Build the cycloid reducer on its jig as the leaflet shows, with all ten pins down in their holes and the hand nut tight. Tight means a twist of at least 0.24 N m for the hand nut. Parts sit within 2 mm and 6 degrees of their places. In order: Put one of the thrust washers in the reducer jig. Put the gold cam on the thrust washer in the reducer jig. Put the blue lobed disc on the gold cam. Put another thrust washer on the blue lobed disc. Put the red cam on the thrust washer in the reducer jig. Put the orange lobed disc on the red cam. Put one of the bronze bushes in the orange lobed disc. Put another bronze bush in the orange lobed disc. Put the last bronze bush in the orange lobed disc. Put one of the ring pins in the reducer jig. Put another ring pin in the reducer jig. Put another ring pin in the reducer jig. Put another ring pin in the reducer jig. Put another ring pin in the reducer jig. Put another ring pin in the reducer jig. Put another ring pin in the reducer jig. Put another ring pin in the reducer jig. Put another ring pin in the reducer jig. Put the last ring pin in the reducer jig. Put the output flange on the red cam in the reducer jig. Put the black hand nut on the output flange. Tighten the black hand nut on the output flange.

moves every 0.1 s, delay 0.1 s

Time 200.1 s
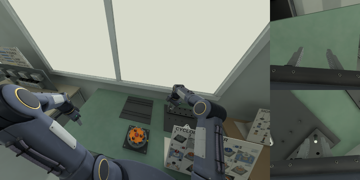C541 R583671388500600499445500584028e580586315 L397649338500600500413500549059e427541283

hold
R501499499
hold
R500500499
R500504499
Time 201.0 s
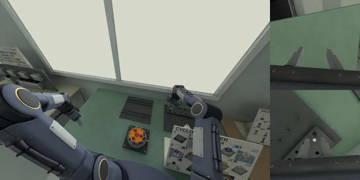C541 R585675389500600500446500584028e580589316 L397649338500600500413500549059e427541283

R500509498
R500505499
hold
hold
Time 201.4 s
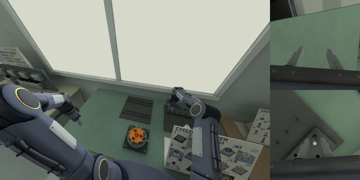C541 R585678389500600500446500584028e580590316 L397649338500600500413500549059e427541283

R500499499501500501472
hold
R501499499500500500500
hold
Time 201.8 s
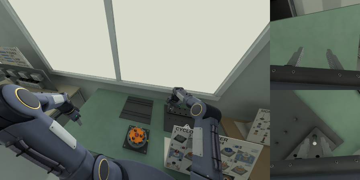C541 R585678389500600501446499584028e581590316 L397649338500600500413500549059e427541283

hold
hold
hold
hold
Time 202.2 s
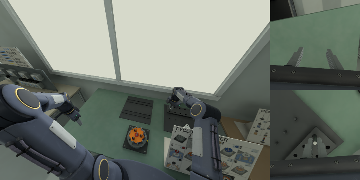C541 R585678389500600500446500584011e580590316 L397649338500600500413500549059e427541283

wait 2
R500492498
R500483498
R499473498
R497466497
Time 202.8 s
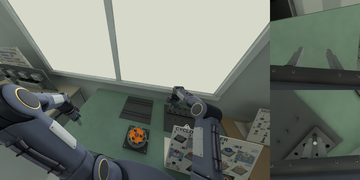C541 R585675389500600500446500584011e580588315 L397649338500600500413500549059e427541283

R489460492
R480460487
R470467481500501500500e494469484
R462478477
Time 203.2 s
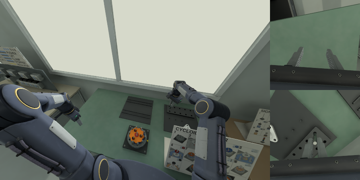C541 R580659386500600501446500584011e578577311 L397649338500600500413500549059e427541283

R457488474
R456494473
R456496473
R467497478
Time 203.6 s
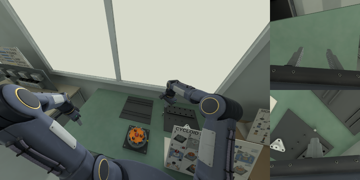C541 R562653376500600501446499584000e574565303 L397649338500600500413500549059e427541284

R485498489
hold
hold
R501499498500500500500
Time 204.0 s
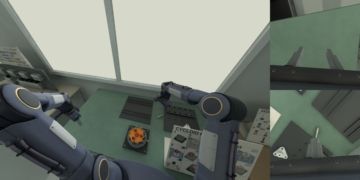C541 R553652371500600501446500584000e571561301 L397649338500600500413500549059e427541284

R500499498
R501500499500500500526
R503505501500502500500
R506511502500504500500
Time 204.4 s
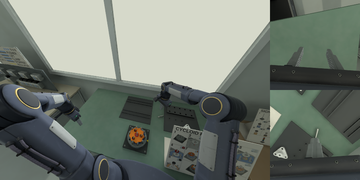C541 R553652371500600500446500584000e571561301 L397649338500600500413500549059e427541284

R509518504500507500500
R511524506500510500500
R514531508500512500500
R516535508500513500500
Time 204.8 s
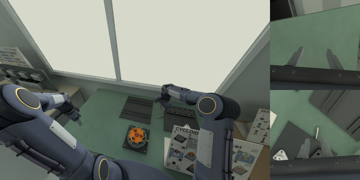C541 R556660373500600500455500589026e571565304 L397649338500600500413500549059e427541284

R514531507501512500500
R511525506501510500500
R509518504500507500500
R505511503501504500500
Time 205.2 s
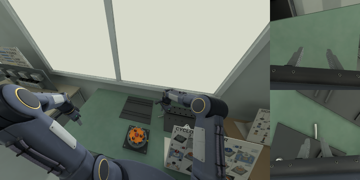C541 R562674376500600500472500596026e571573310 L397649338500600500413500549059e427541284

R502505501501502500500
hold
R501499499
hold
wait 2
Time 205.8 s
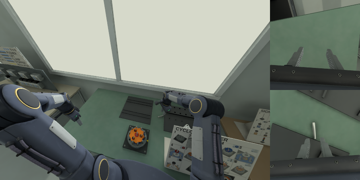C541 R563677377500600500476500597026e571575312 L397649338500600500413500549059e427541283

R500500498499500503500
R500501498499500506500
R501503499498500509500
R500504499497500512500
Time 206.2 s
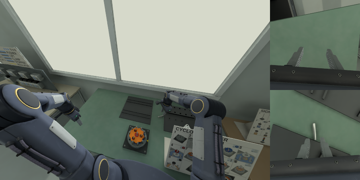C541 R563678377493600499476500597026e575578312 L397649338500600500413500549059e427541284

R499506498496500515500
R499506498496500517500
R500506498496500518500
R500506498496500518500
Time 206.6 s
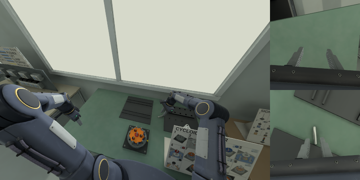C541 R563680377473596493476500597026e582584313 L397649338500600500413500549059e427541284

R500506498496500516500
R499504498497500512500
R499503498498500509500
R500501498499500506500
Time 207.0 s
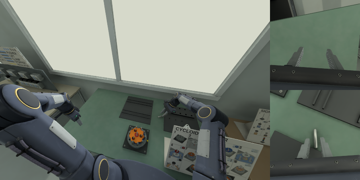C541 R562683377453587488476500597026e589594314 L397649338500600500413500549059e427541283

hold
R500499499500500501500
hold
hold
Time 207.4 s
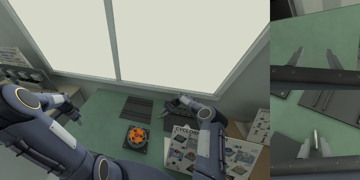C541 R562683376449585487476500597026e591597314 L397649338500600500413500549059e427541283

R497500497501500497500
R493500495502500494500
R488499492502500491500
R484499489503500488500
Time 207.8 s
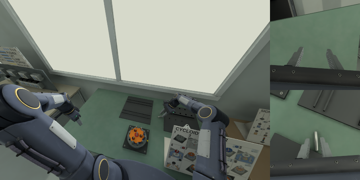C541 R560683375454588489476500597026e590594313 L397649338500600500413500549059e427541283

R480499487504500485500
R478500485504500482500
R477500485505500481500e464470497
R478499486505500482500
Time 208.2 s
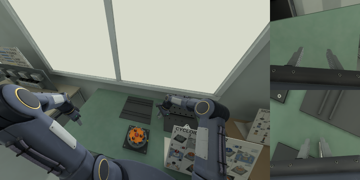C541 R551683370476597494475500597026e580581312 L397649338500600500413500549059e427541284

R482499488505500482500
R487500491504500482500
R492500494504500482500
R497500497504500483500
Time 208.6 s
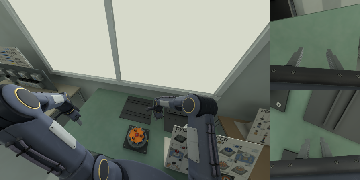C541 R544683366503600501475500597026e562571311 L397648338500600500413500549059e427541283

R502499500504500484500
R506500503504500484500
R510500506504500484500
R514500508504500485500
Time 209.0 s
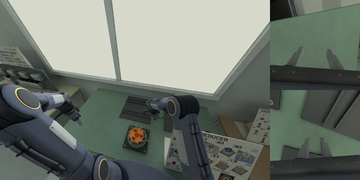C541 R545683367527596507475500597026e545570310 L397648338500600500413500549059e427541283

R517499510504500485500
R519499512504500484500
R519500512504500485500
R518500511504500486500
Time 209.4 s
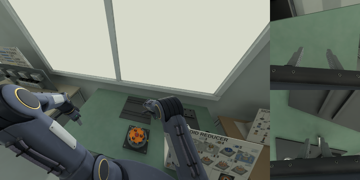C541 R552684372548587512475500597026e533575311 L397648338500600500413500549059e427541283

R516499509503500488500
R512500506502500491500
R507505503502500494500
R503511501
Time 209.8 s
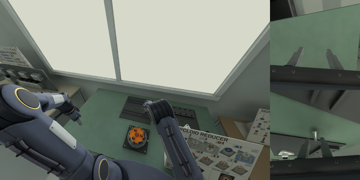C541 R558684376562577515476500597026e526582312 L397648338500600500413500549059e427541283

R501512500
R501511499
hold
hold
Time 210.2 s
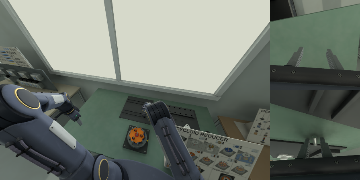C541 R559689376563576516476500597026e524586313 L397648338500600500413500549059e427541283

R501499499
R501500499500500500474
hold
hold
hold
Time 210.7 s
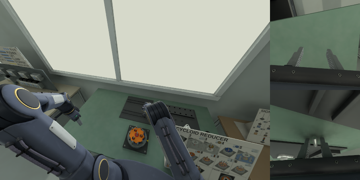C541 R559689376563576516476500597026e524587314 L397648338500600500413500549059e427541283

hold
hold
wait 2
R500491499
R500483498
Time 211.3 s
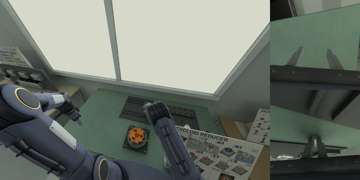C541 R559689376563576516476500597011e524587314 L397648338500600500413500549059e427541283

R499479497500498502500
R499479495499495503500e511476492
R497485494498492505500
R496493493498490507500
